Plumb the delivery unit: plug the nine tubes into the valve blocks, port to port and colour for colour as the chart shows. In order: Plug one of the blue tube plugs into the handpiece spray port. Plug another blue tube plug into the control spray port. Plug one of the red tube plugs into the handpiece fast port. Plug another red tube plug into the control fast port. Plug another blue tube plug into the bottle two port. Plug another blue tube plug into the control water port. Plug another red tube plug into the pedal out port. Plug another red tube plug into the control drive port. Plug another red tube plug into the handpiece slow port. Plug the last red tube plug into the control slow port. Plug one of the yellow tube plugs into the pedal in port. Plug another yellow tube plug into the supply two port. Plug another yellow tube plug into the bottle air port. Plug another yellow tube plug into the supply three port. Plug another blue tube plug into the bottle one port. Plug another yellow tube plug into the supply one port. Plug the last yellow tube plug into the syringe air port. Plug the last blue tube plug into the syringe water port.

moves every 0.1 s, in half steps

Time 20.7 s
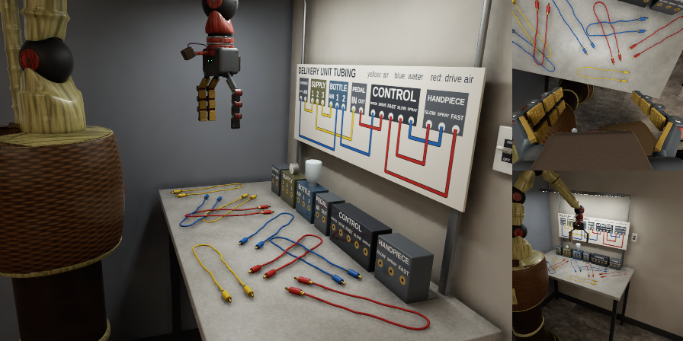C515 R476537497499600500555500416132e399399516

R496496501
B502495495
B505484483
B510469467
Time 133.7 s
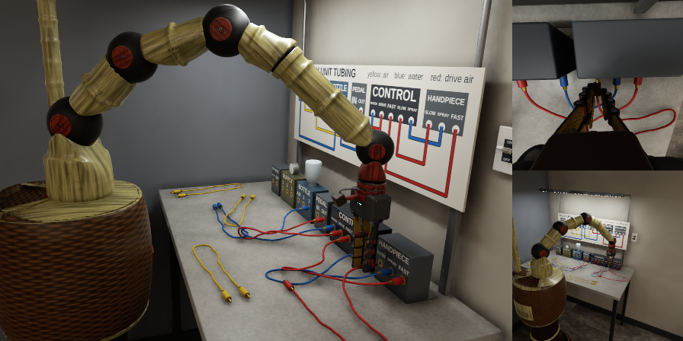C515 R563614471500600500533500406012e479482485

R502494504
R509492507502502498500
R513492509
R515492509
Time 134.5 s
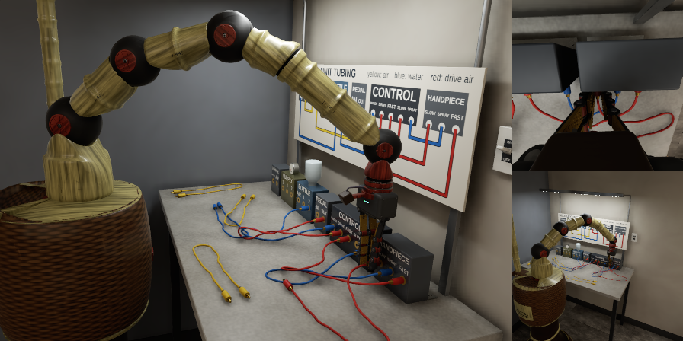C515 R567614473499600501532501405012e481486486

R523494508
R514494505
R506494502
R496494498
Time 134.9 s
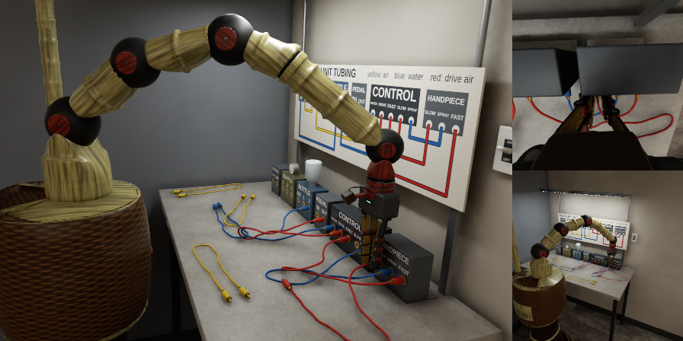C515 R568614474499600501533501405012e482487486

R494494498
hold
hold
hold
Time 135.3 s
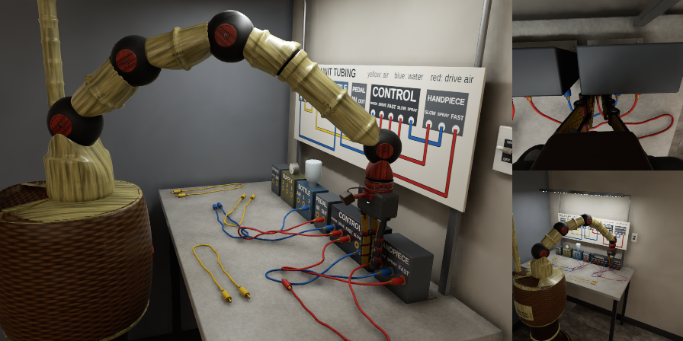C515 R568614474500600501533501405012e481485486

hold
hold
hold
R496494498498500500511
hold
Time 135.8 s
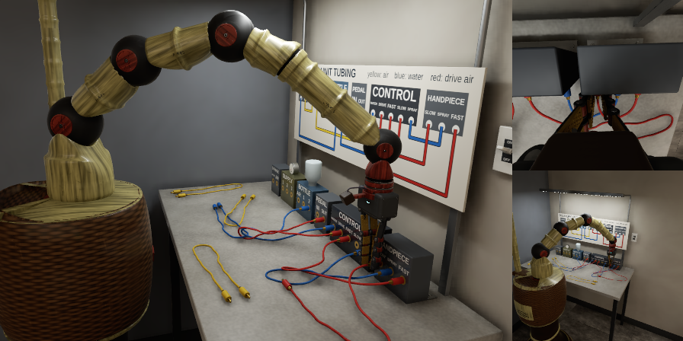C515 R568614474500600500533500406012e481485486

hold
hold
hold
hold
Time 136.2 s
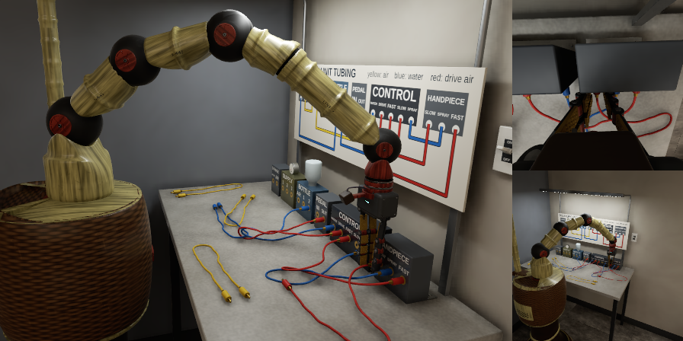C515 R568614473500600500533500405023e481485486

R496486502
R492466501
R476446496500498500500
R451440489500494500500
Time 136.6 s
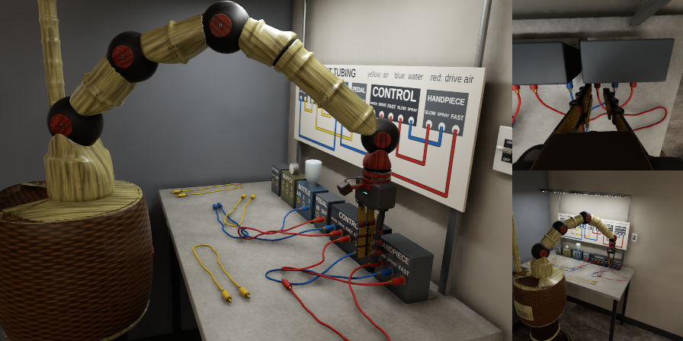C515 R565607472500600500534500406023e478480486

R429452489500476500500
R415472492500448500500
R416488496500428502500
R424494497500422502500
